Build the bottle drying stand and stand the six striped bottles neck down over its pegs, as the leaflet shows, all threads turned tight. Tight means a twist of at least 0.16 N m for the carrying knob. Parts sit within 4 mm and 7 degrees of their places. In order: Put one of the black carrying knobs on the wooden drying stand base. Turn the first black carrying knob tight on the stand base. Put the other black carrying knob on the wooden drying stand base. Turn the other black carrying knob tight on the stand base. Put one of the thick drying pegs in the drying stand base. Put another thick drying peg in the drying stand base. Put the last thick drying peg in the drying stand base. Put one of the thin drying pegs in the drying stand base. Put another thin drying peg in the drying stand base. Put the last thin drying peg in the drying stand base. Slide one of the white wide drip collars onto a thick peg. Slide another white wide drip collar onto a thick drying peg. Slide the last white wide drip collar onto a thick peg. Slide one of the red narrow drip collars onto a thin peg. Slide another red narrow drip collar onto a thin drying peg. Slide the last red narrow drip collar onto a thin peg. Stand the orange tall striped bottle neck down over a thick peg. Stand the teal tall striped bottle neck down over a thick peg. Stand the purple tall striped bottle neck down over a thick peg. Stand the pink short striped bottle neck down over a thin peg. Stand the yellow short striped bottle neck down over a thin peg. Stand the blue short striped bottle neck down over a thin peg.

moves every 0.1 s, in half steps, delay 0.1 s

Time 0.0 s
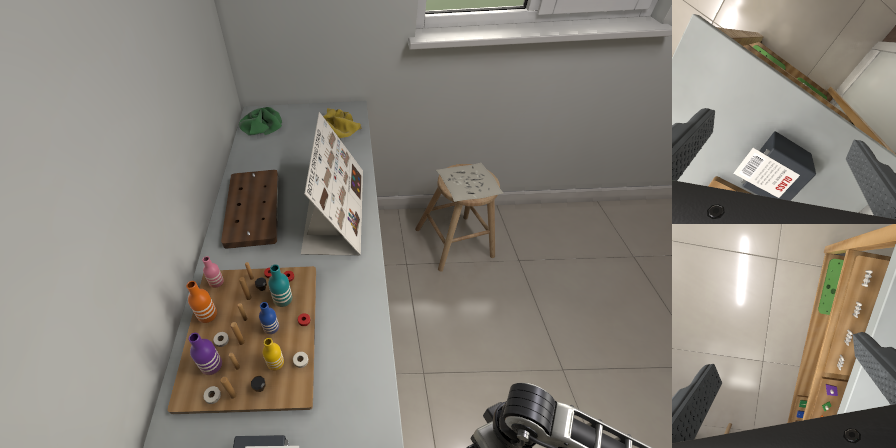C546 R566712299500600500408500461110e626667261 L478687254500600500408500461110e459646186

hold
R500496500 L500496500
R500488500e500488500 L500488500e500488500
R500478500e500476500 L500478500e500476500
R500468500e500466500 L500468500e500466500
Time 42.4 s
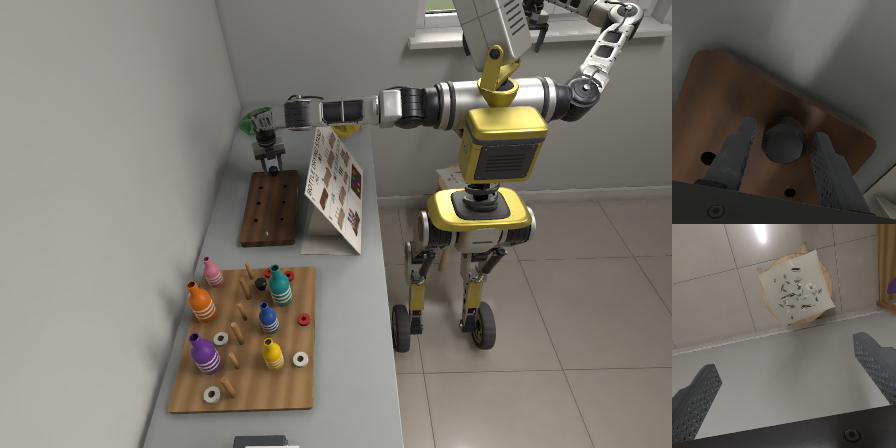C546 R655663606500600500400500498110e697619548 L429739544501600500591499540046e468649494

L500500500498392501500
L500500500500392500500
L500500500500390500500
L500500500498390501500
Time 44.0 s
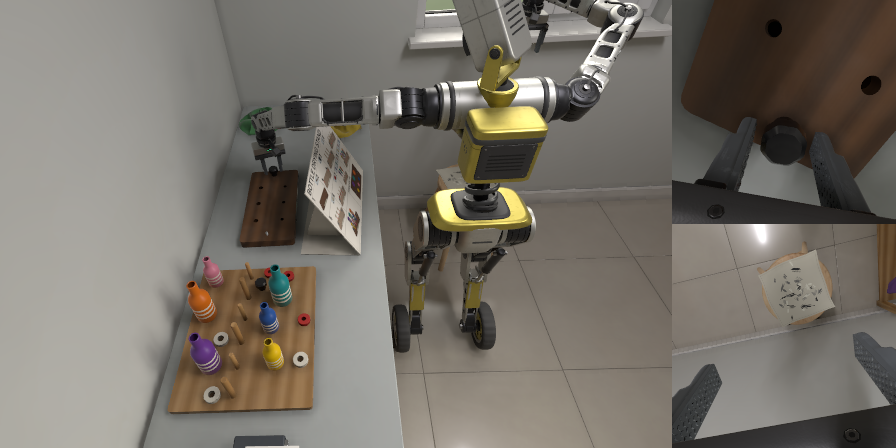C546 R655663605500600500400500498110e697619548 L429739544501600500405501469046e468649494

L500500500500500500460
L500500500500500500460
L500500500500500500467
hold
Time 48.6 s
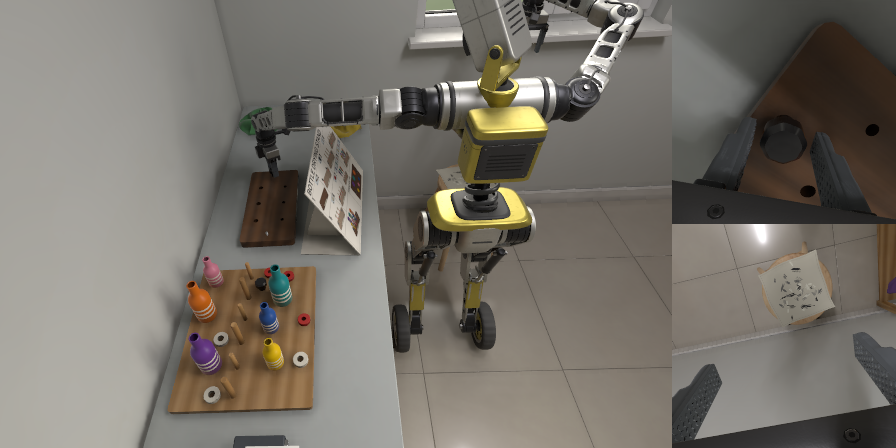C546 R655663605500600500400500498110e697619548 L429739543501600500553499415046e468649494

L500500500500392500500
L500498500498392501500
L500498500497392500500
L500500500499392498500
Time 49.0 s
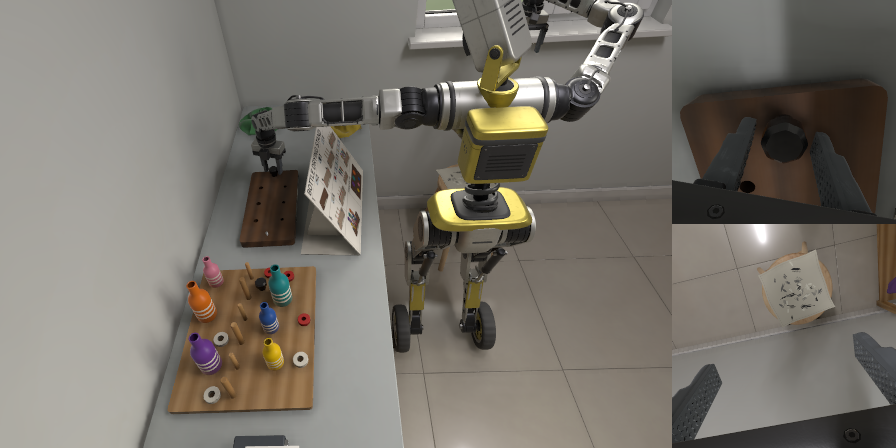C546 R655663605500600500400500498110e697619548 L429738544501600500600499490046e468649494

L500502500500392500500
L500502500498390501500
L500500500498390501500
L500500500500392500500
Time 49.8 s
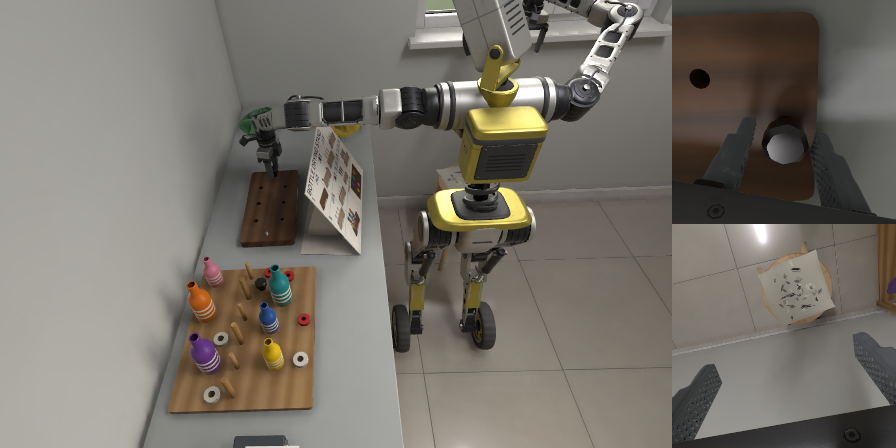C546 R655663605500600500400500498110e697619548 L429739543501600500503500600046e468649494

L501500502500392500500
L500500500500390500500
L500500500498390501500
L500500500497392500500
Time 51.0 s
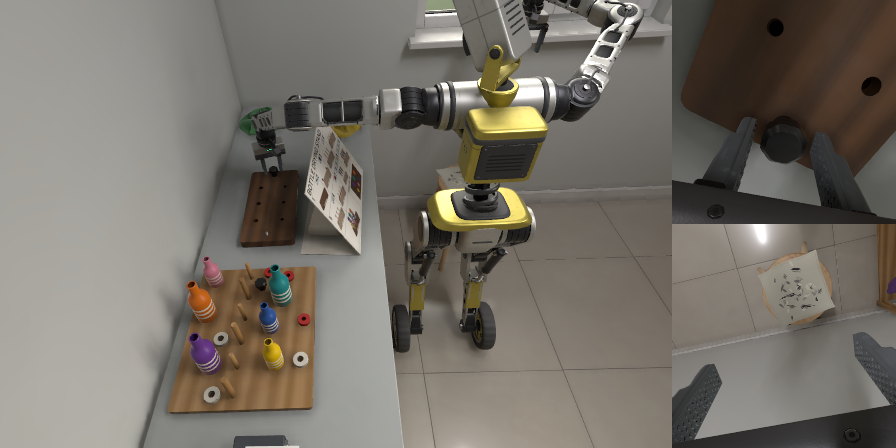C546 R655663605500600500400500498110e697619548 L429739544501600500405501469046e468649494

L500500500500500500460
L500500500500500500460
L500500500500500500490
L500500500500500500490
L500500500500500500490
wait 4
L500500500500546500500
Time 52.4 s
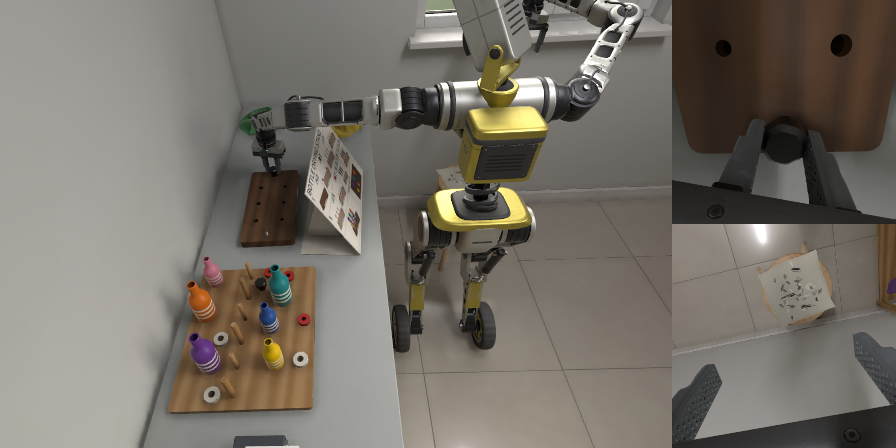C546 R655663606500600500400500498110e697619548 L429739544501600500409501541032e468649494

L500500500502608499500
L500500500502608499500
L500500500502608499500
L500500500502610499500
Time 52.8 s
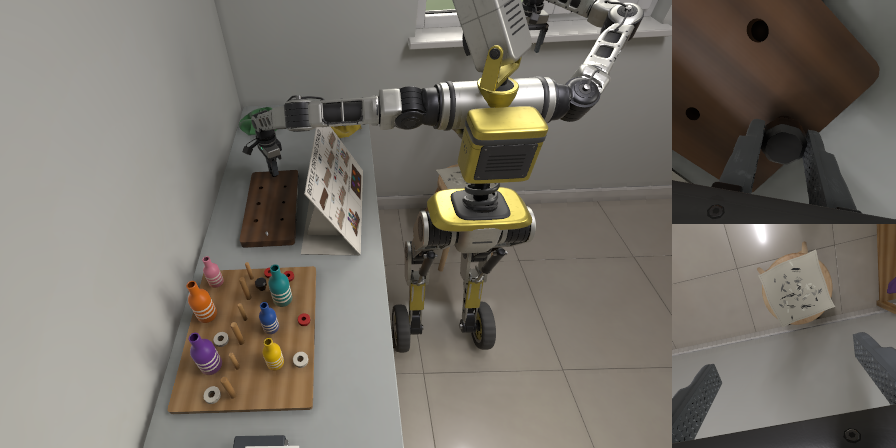C546 R655663606500600500400500498110e697619548 L429739544501600500458501591032e468649494

L500500500502610499500
L500500500502608499500
L500500500502608499500
L502500499502608499500
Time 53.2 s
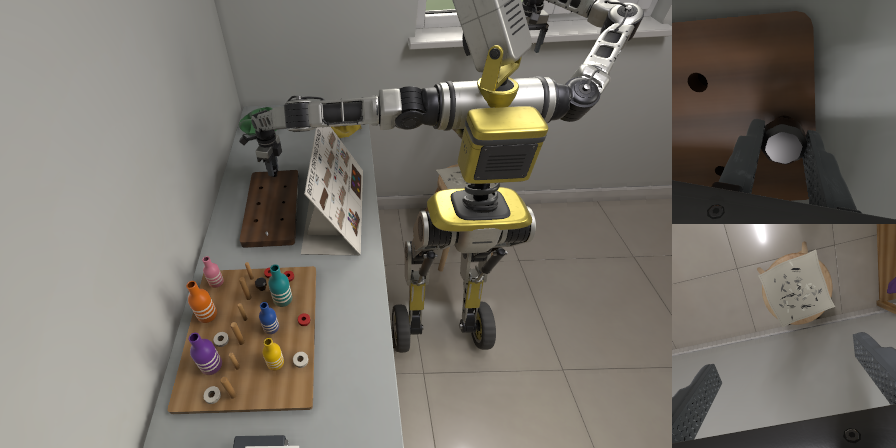C546 R655663606500600500400500498110e697619548 L429739544501600499537500593032e468650494

L502500499502608499500
L502498499502610499500
L502498499503610497500
L500498500503608497500
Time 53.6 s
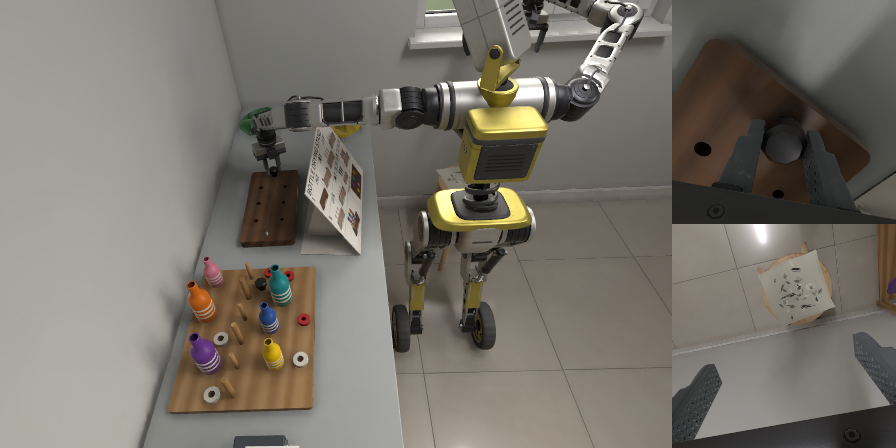C546 R655663606500600500400500498110e697619548 L429739544500600499593500536032e468650494

L500498500502608499500
L499498498500608497500
L499498498500608497500
L500498497502610499500
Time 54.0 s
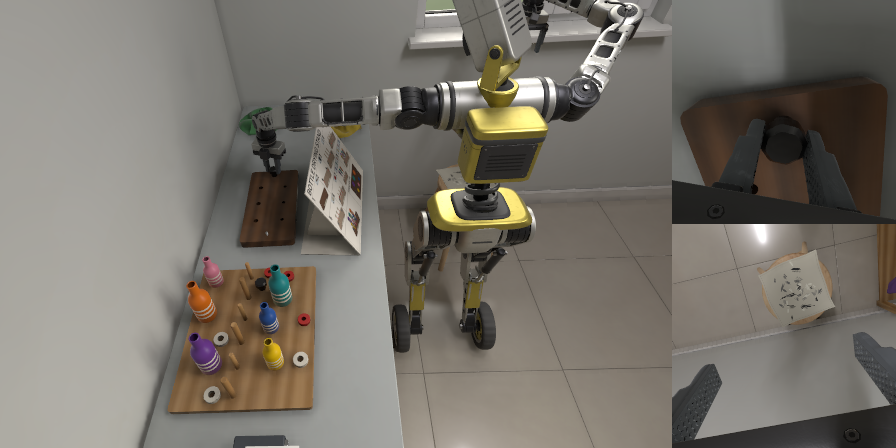C546 R655663606500600500400500498110e697619548 L429739544500600500586500448032e468649494

L502498499500610497500
L502498499500608497500
L499498498502608499500
L499498498500608500500
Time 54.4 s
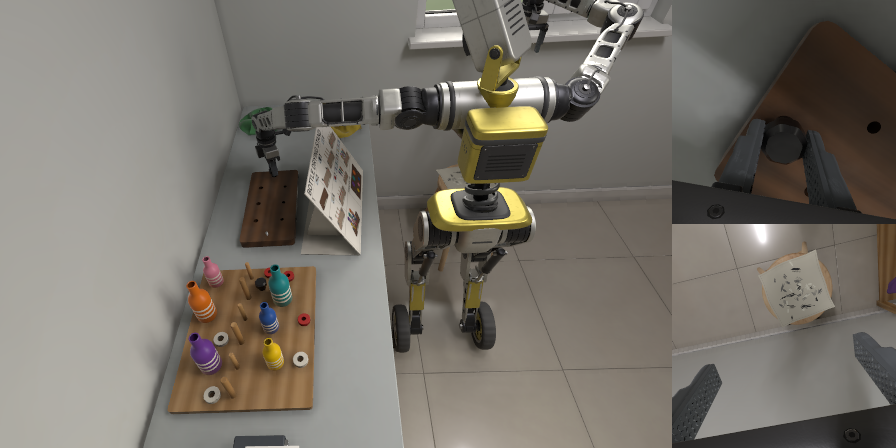C546 R655663606500600500400500498110e697619548 L429739544501600500521500402032e468649494

L499498498500610500500
L500498500500610500500
L500498500500602500513
L500498500502562499500
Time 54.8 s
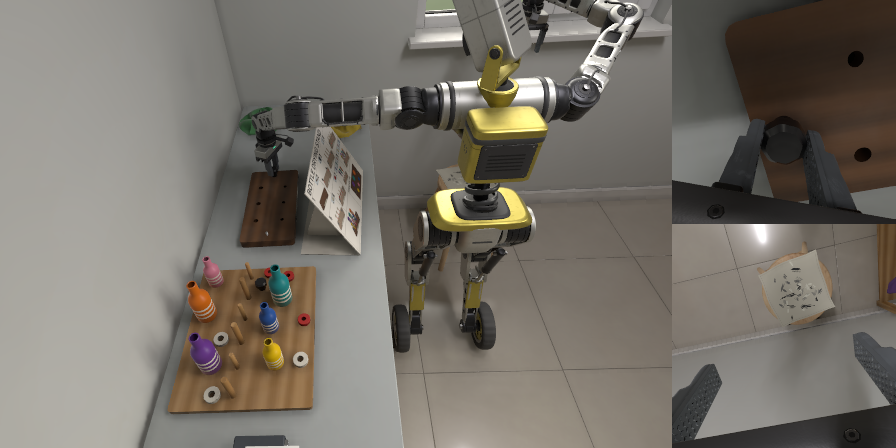C546 R655663606500600500400500498110e697619548 L429739544501600499444500417045e468650494

L500498500502522499500
L500500500500504500500
L500502500500492500500
L500500500500454500500
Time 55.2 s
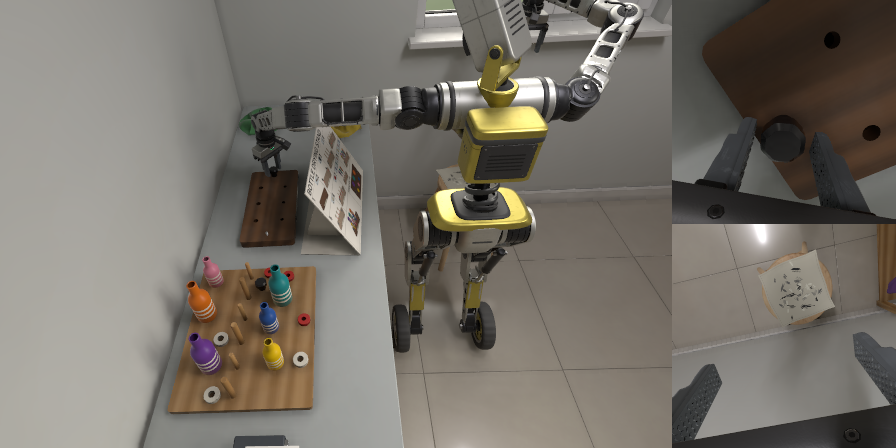C546 R655663606500600500400500498110e697619548 L429739544501600500438501422045e468649494

L500500500498414501500
L500500500498396501500
L501500502500392500500
L500500500500390500500
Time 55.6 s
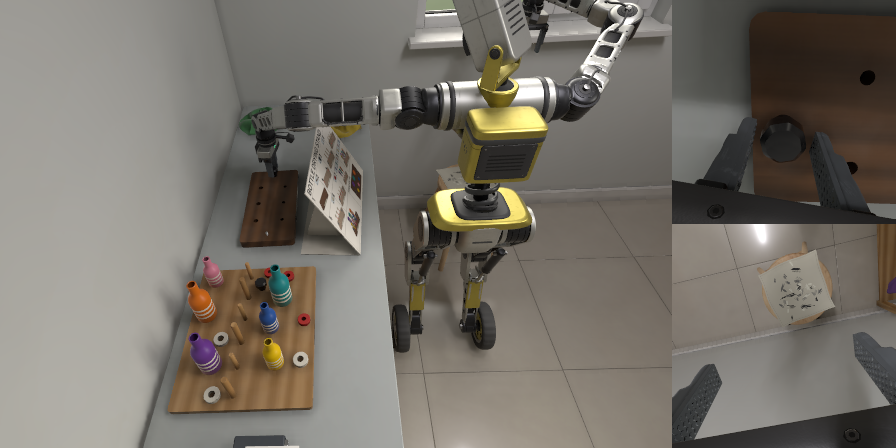C546 R655663606500600500400500498110e697619548 L429739544501600500504500400045e468649494

L500500500499390498500
L500500500499392498500
L500500500498392501500
L502500499498392501500
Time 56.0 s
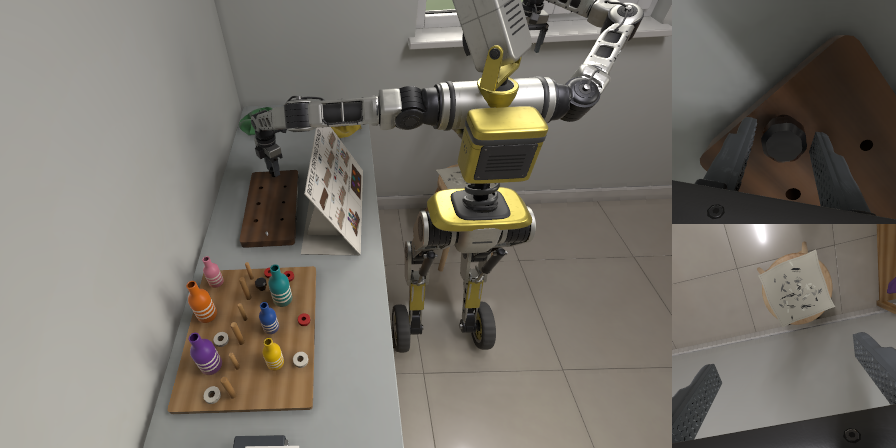C546 R655663606500600500400500498110e697619548 L429739544501600500576499435045e468650494

L500500500500392500500
L500500500500392500500
L500500500498392501500
L500500500498392501500
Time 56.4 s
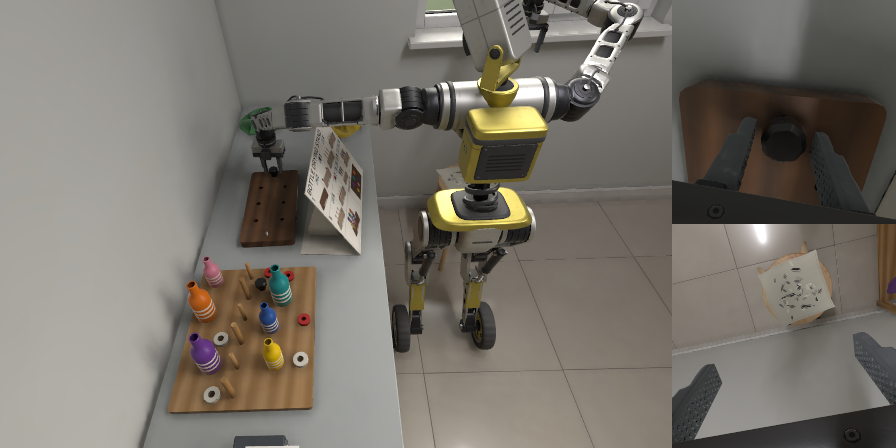C546 R655663605500600500400500498110e697619548 L429739544501600500600499501045e468649494

L500500500500390500500
L500500500500390500500
L500500500499392498500
L500500500499392498500
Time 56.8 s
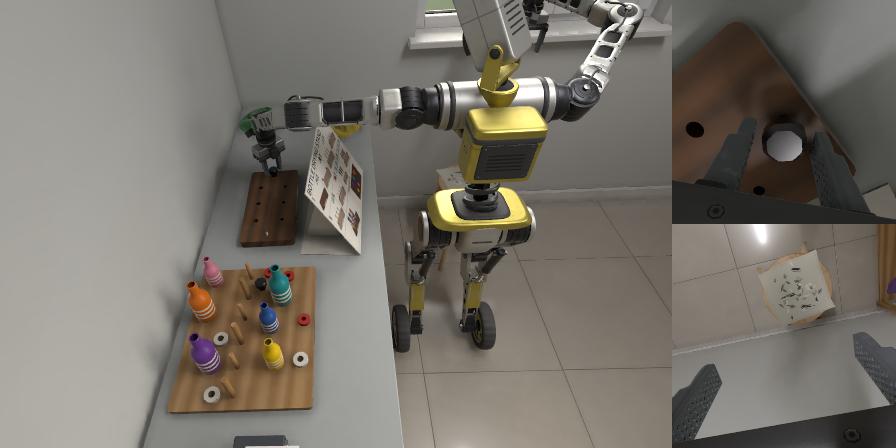C546 R655663605500600500400500498110e697619548 L429739544501600500560499580045e468649494

L500500500498392501500
L500500500498392501500
L500500500500392500500
L500500500500390500500
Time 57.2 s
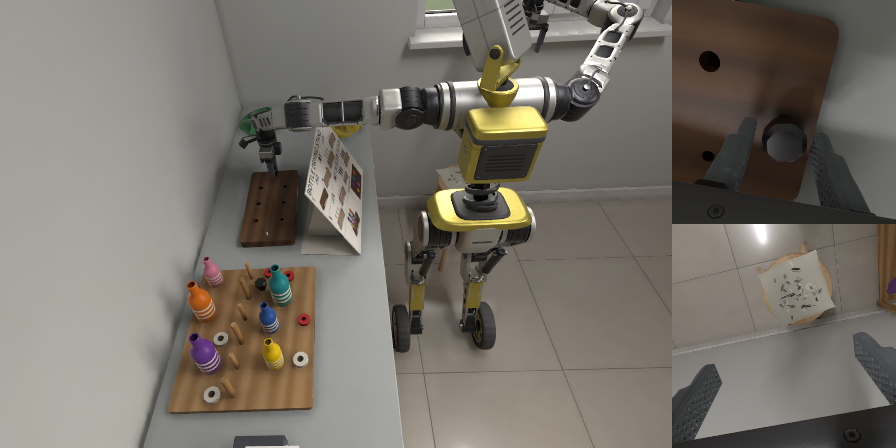C546 R655663605500600500400500498110e697619548 L429739544501600500493500600045e468649494

L500500500497390500500
L500500500497392500500
L500500500500392500500
L500500500500392500500
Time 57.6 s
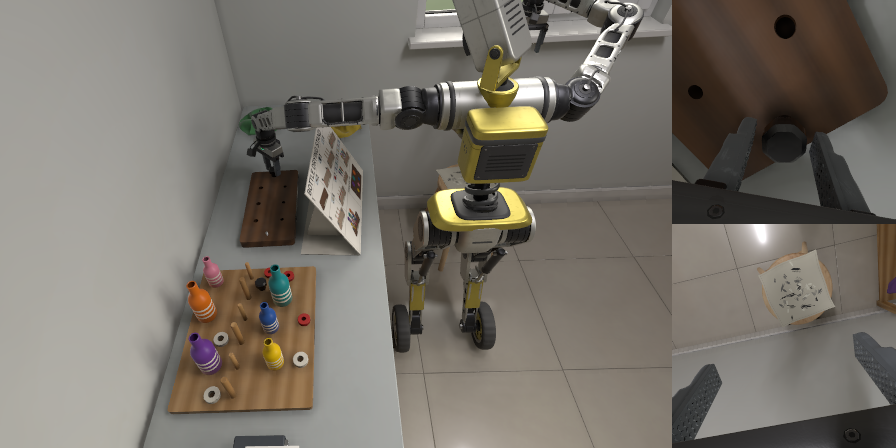C546 R655663606500600500400500498110e697619548 L429739544501600500416501555045e468649494

L500500500500392500500
L500500500500392500500
L500500500497398500500
L500500500499436498500
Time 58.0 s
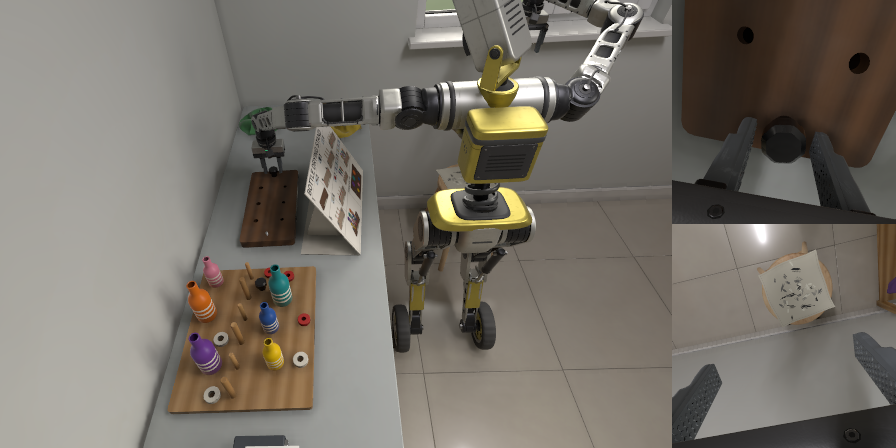C546 R655663605500600500400500498110e697619548 L429739544501600500402501478045e468649494

L500500500500478500500
hold
L500500500500500500460
L500500500500500500460
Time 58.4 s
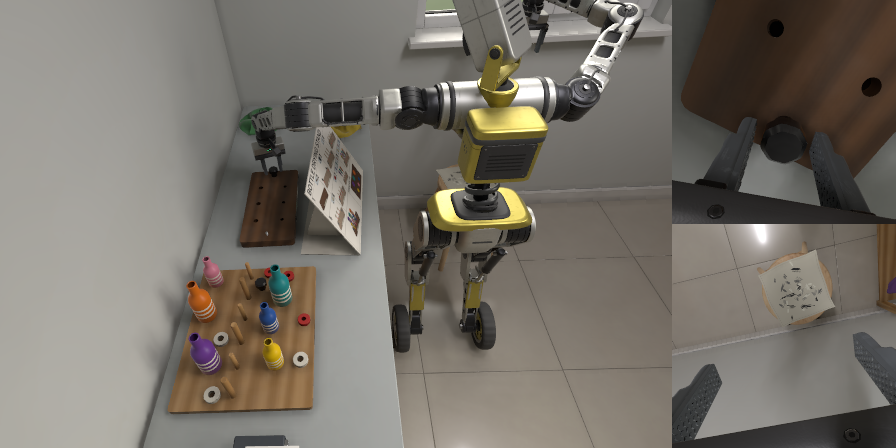C546 R655663605500600500400500498110e697619548 L429739544501600500405501468032e468649494

L500500500500500500468
hold
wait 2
L500500500500546500500
L500500500500590500500
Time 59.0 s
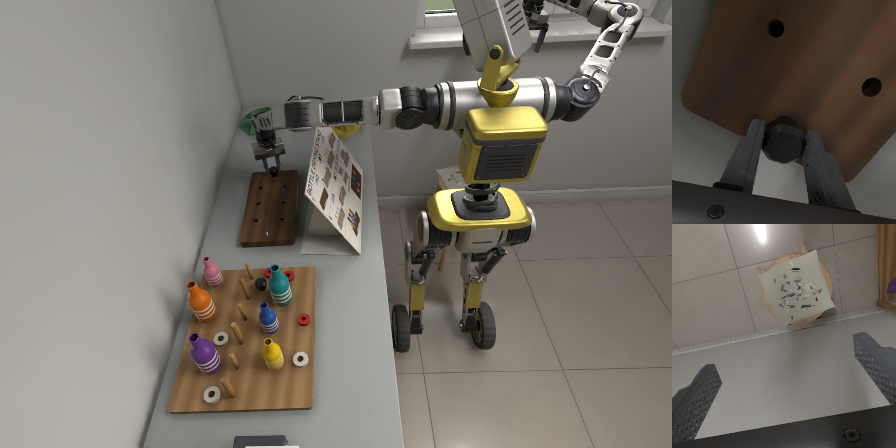C546 R655663606500600500400500498110e697619548 L429739544501600500404501472032e468649494

L500500500502606499500
L501500502502608499500
L501500502502608499500
L501500502502608499500
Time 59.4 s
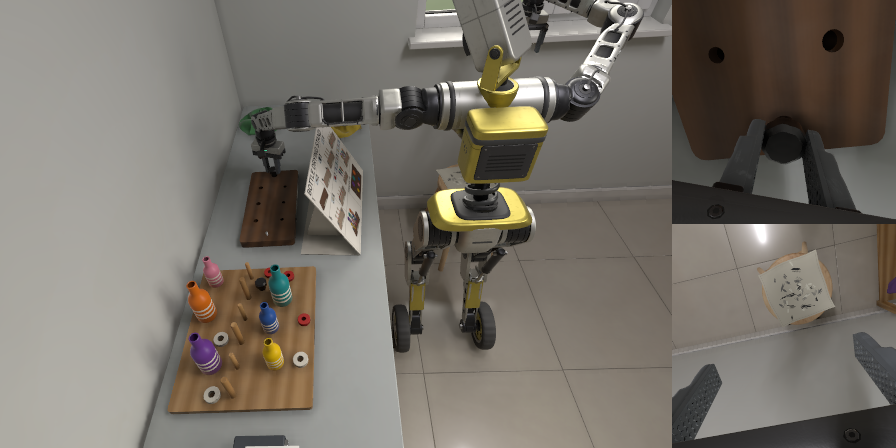C546 R655663606500600500400500498110e697619548 L429739544501600499408501540032e468650494

L503500500502608499500
L503500500502608499500
L503500500502608499500
L503500500502608499500
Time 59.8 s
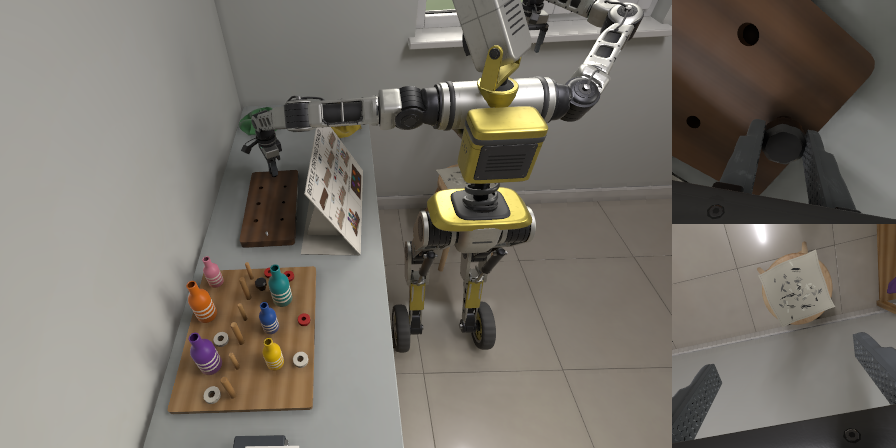C546 R655663606500600500400500498110e697619548 L429739544500600499476501597032e468650494

L503500500502608499500
L502500499502608499500
L502498499502608496500
L502498499502608496500
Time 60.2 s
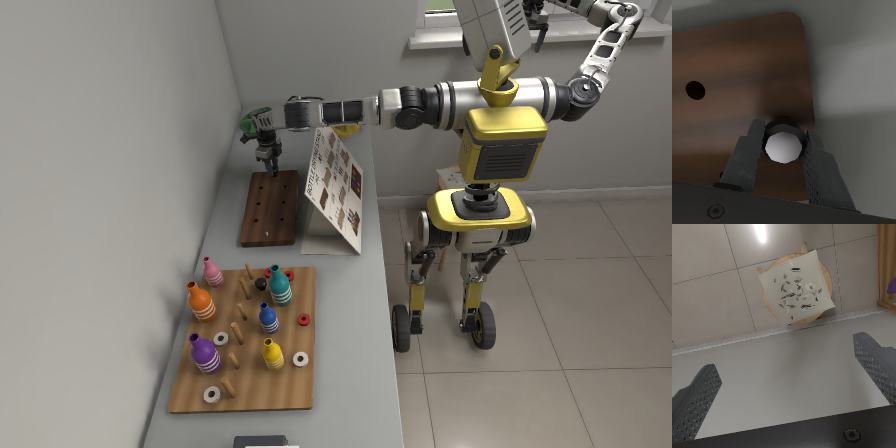C546 R655663606500600500400500498110e697619548 L429739544500600499545501589032e468650494

L502498499502606499500
L502498499502608499500
L502498499502608499500
L500498497502608499500
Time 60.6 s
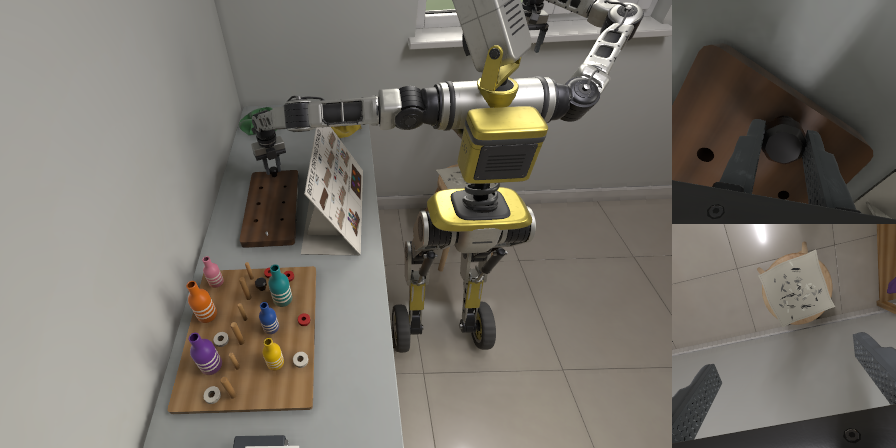C546 R655663606500600500400500498110e697619548 L429739544500600499598500519032e468649494

L500498497500608497500
L500498497500608497500
L500498497500608497500
L499498498500606497500
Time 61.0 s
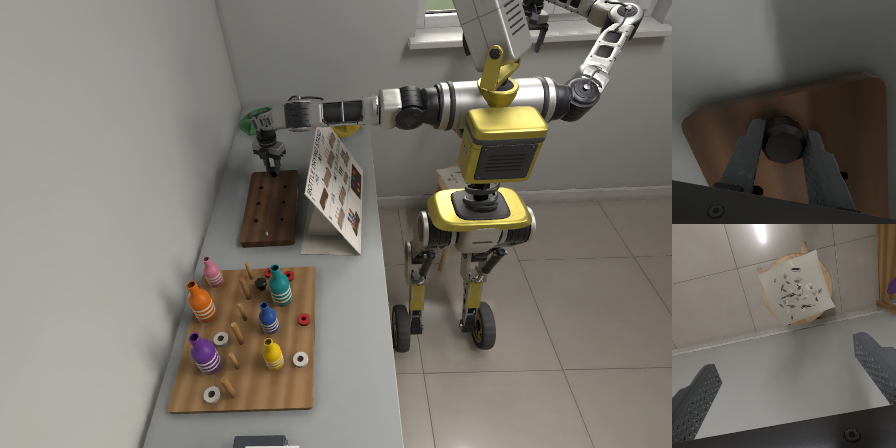C546 R655663606500600500400500498110e697619548 L429739544500600500587500451032e468649494

L499498498500606500500
L499498498500608500500
L499498498500608500500
L499498498500608500500
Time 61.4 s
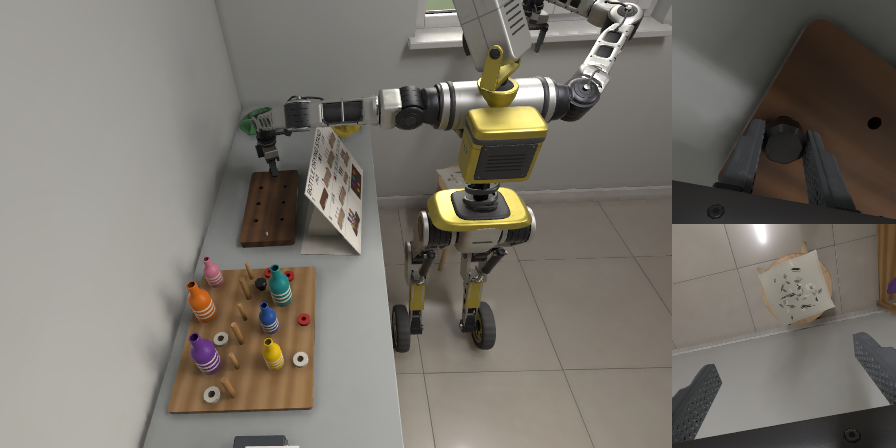C546 R655663606500600500400500498110e697619548 L430739544501600500525500403032e468650494

L499498498502610499500
L499498498502602499500
L500498500500566500500
L500498500498526501500
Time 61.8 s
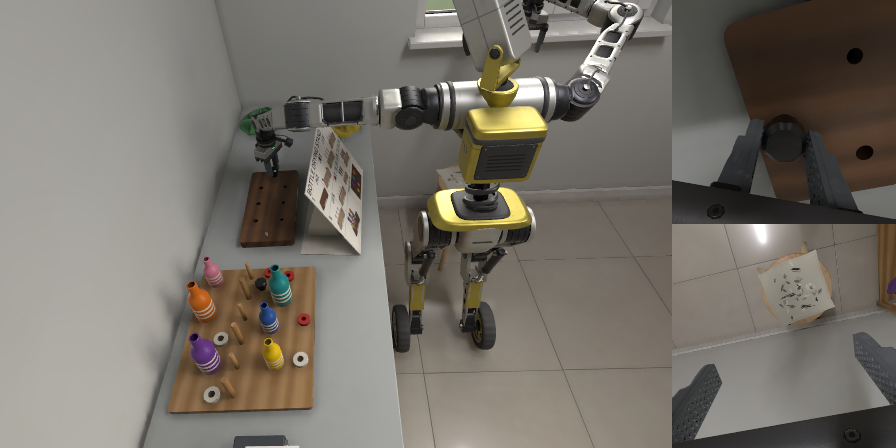C546 R655663606500600500400500498110e697619548 L429739544501600500445501416033e468650494

hold
hold
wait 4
L500498500500504500518
hold
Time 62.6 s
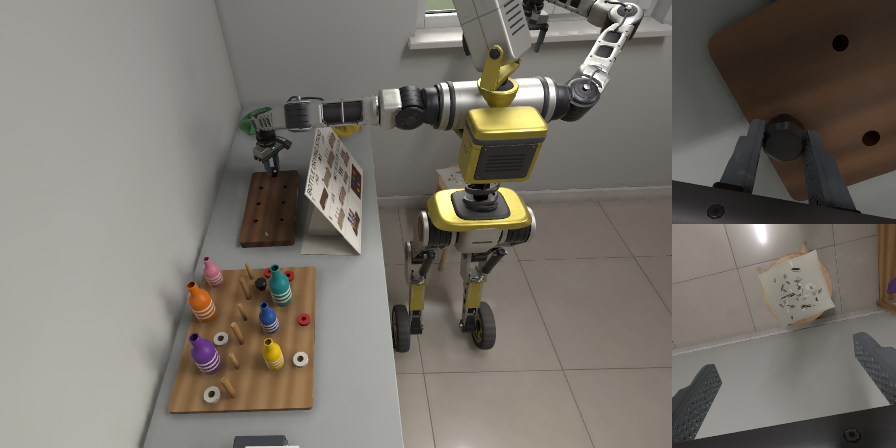C546 R655663606500600500400500498110e697619548 L429739544501600500441500419032e468650494

hold
hold
hold
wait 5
L500482500
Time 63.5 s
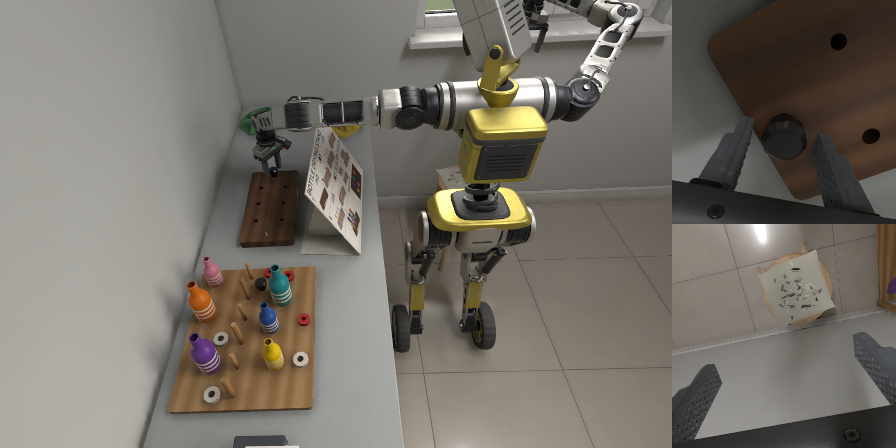C546 R655663605500600500400500498110e697619548 L429738544501600499440500420050e468650494

L500458500
L502436499
L505426496
L508418491
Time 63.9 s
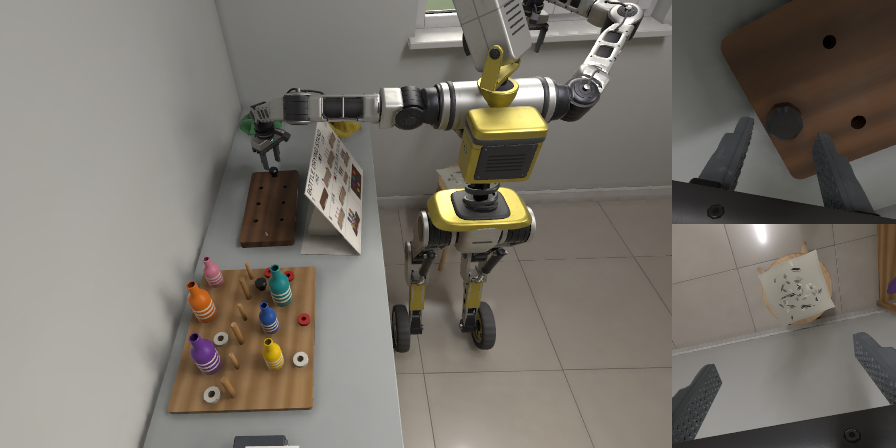C546 R655663606500600500400500498110e697619548 L430726543501600500440500420050e468640492

L511416486e511430473
L518414481
L521414475
L524416470
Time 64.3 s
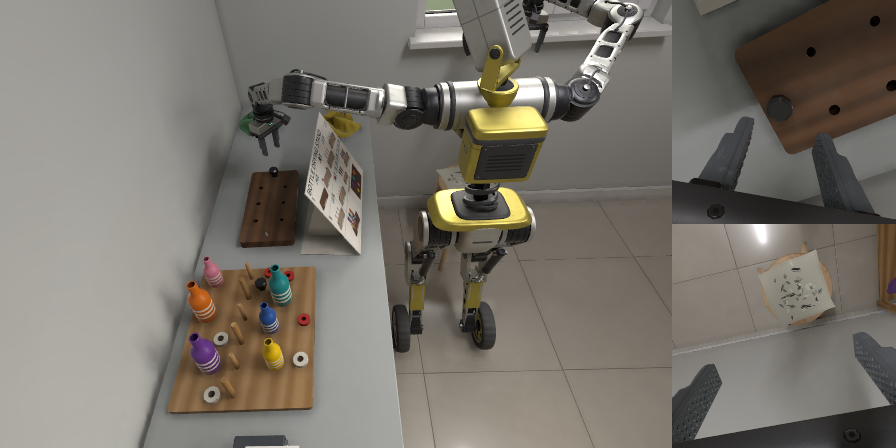C546 R655663606500600500400500498110e697619548 L433707539500600500440500420050e472624486

L524420470
L521436475
L515456483
L507478489
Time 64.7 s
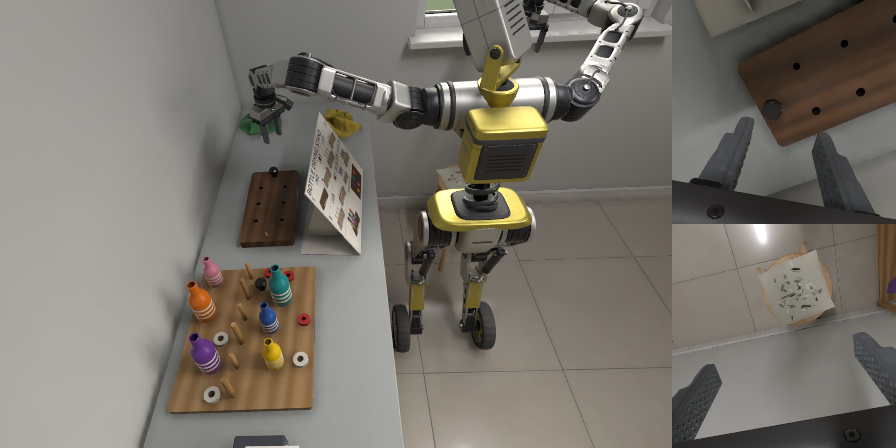C546 R655663605500600500400500498110e697619548 L437694534500600500440500420050e476614480

hold
hold
hold
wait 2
B491500504
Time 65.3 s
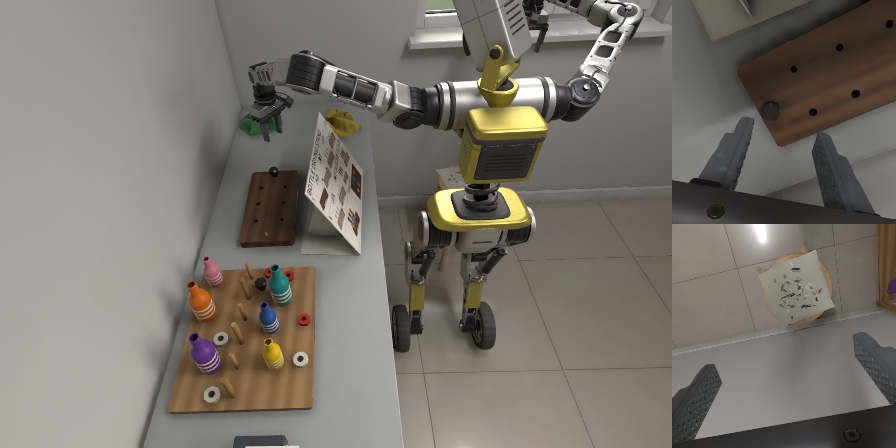C546 R655663606500600500400500498110e697619548 L438693533501600499440500420050e477612479

B476500510
B460499516
B450499520
B448499521
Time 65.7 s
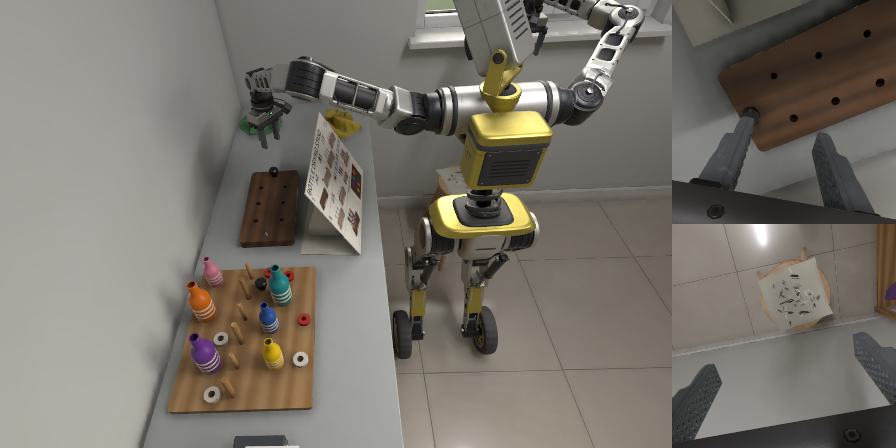C546 R651663595500600500400500494110e695619537 L437693516501600499443500418050e478612459

B454499519
B466500514
B482500507
B496500506
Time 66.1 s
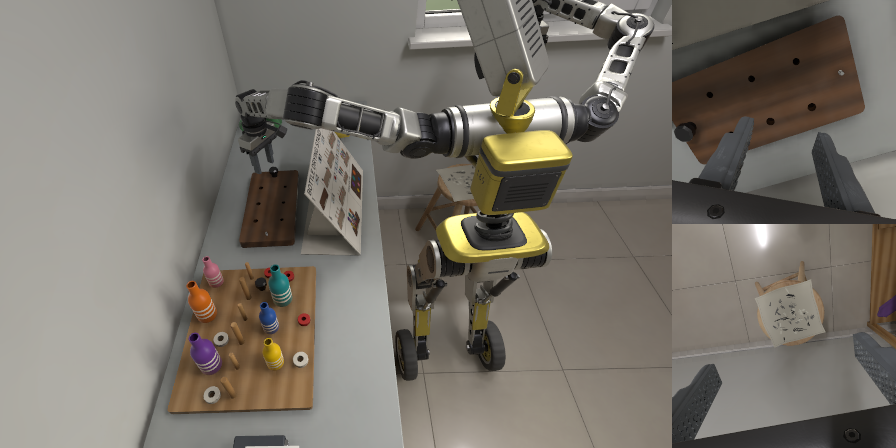C546 R646662579500600500401500489110e693619525 L436692489501600500447500415050e480612438

B502500516
B502500532
R496498498 B500500548
R496498498 L499500494 B500500559
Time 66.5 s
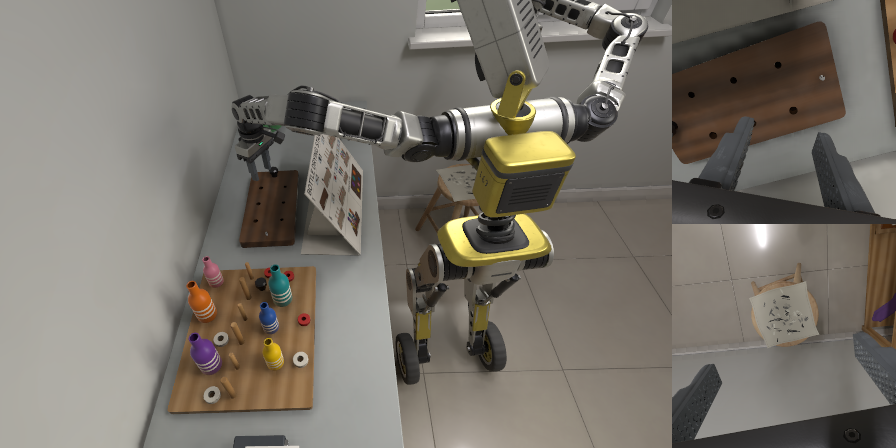C546 R638663583500600500402500483110e686619534 L434693478501600500453500412050e481612428

B500500566
B500500569
R500500500 B499500568
B499500562
